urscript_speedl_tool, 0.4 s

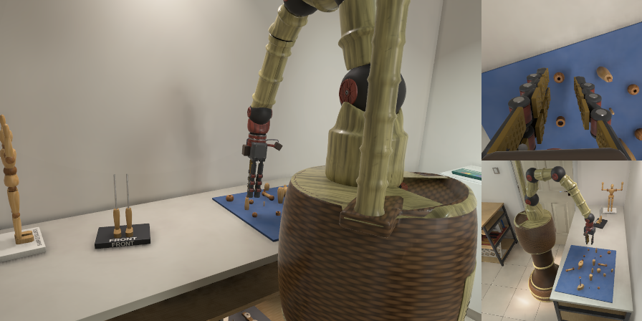R 52 410 1237, -6 100 -3, -27 1 96, 31. Base. Camera 1341, 1 24 97, 100 -3 0

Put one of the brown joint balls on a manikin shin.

speedl(in_tool([-0.228, 0.045, -0.007, 0.00, -0.04, 0.00]), a=5)
rq_move(195)
set_base([0.000, 0.000, 0.000])
